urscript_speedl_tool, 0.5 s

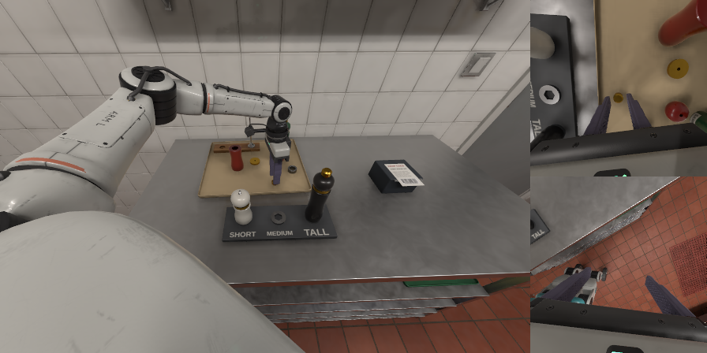R 475 180 -24, 0 100 0, 81 0 -59, 128. L 36 461 491, 0 100 0, -23 0 97, 38. Base. Head 36 43. Camera 504, 0 68 73, 100 0 0

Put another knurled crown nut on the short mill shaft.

speedl(in_tool([0.000, 0.000, 0.000, 0.00, 0.00, 0.00]), a=5) # right
rq_move(0) # right
speedl(in_tool([0.001, -0.001, 0.039, 0.00, 0.00, 0.00]), a=5) # left
rq_move(180) # left
set_base([0.000, 0.000, 0.000])
set_head([0.00, 0.00])
